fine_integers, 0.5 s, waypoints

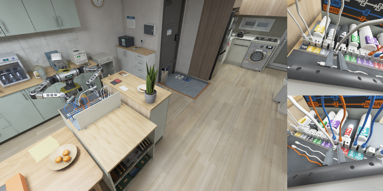R 543 -141 114, 69 42 -59, 52 -85 1, 13. L 547 131 114, 81 3 -58, 4 -100 -1, 13. Base. Camera 1972 -505 1151, -53 60 -60, 75 66 0
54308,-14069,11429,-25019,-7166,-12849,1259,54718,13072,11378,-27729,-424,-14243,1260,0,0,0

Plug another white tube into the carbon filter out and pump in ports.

57107,-2586,10622,-24879,-6910,-13070,0,57255,11978,10535,-27639,-707,-14452,0,-5,1,0
